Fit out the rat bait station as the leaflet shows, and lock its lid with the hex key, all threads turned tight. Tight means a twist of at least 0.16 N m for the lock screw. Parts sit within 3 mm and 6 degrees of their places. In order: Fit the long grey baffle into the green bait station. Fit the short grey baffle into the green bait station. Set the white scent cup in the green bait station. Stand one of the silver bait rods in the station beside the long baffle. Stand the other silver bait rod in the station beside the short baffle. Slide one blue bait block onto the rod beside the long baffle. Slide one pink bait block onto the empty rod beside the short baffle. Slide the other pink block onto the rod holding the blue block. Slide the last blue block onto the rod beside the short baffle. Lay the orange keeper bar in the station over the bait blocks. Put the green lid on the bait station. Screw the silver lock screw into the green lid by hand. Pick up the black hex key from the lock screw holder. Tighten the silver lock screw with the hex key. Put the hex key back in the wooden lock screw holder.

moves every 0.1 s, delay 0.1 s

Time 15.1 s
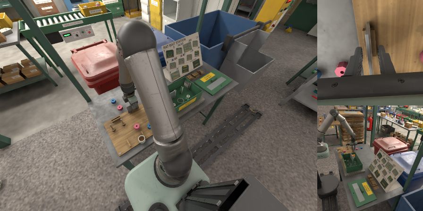C554 R458668368498600499558500419026e489538323

hold
R500500500
hold
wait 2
R500496500
R500490500
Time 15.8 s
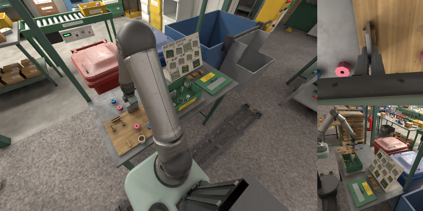C554 R458668368498600499558500419004e489538323

R501483500
R504478500
R513475502
R522474503
R532474504
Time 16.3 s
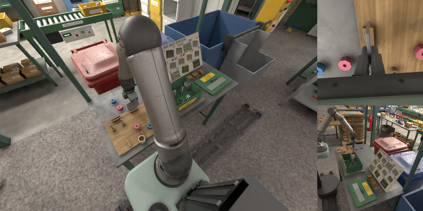C554 R461659369498600499558501419004e494533318

R539475505
R542476505500500499500
R542476505
R543476506
R543478506501500499500
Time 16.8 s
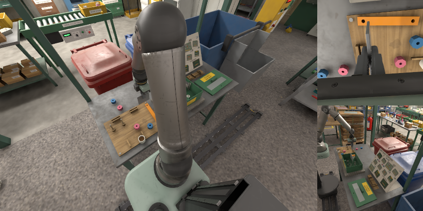C554 R481645371499600500558501419004e505526309

R542482506
R540487505
R531492504
R520495503
R510498502500500499500
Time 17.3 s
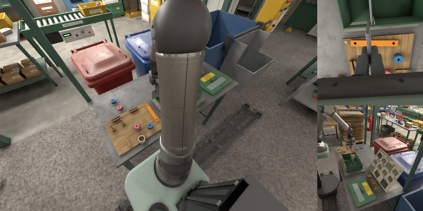C554 R502636374499600501558501419004e513523303

hold
hold
hold
B500499500
B500493500
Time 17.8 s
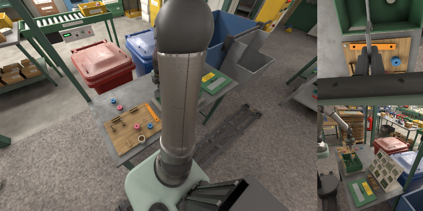C554 R505635375500600501558500419004e513522303

B500482500
B500468500
B500456500
B500447500
B500442500
